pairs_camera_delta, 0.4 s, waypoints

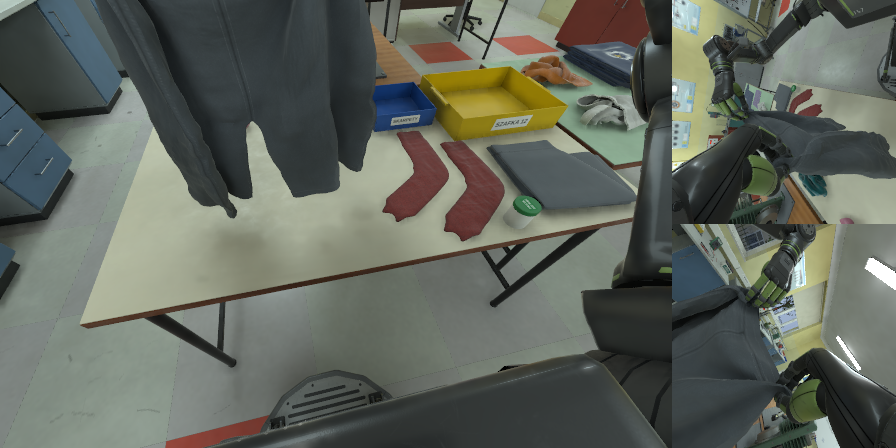R -3 -360 272, -21 -6 98, -84 -50 -21, 3, tips 15 42 122, 21 59 125, 4 60 124, -13 56 122, -27 57 109. L -246 -319 251, -3 16 99, -99 -16 0, 0, tips 12 -49 120, 25 -57 125, 4 -60 126, -13 -52 122, -27 -54 109. Base. Head -12 52. Camera 515, 0 -61 -79

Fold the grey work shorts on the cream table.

R: position x=-1 y=+0 z=-1 grip=-3 thumb thumb_x=+1 thumb_y=+7 thumb_z=-3 index index_x=+0 index_y=-7 index_z=-2 middle middle_x=+0 middle_y=-2 middle_z=-1 ring ring_x=+0 ring_y=+0 ring_z=+0 little little_x=+0 little_y=+0 little_z=+0 | L: position x=-1 y=+1 z=-1 rotation rx=+0.1 ry=+0.0 rz=+0.0 thumb thumb_x=+8 thumb_y=-26 thumb_z=-17 index index_x=-6 index_y=+20 index_z=-9 middle middle_x=+1 middle_y=+15 middle_z=-7 ring ring_x=+0 ring_y=+0 ring_z=+0 little little_x=+0 little_y=+0 little_z=+0 | base forward=-106 left=+47 turn_left=+0.1
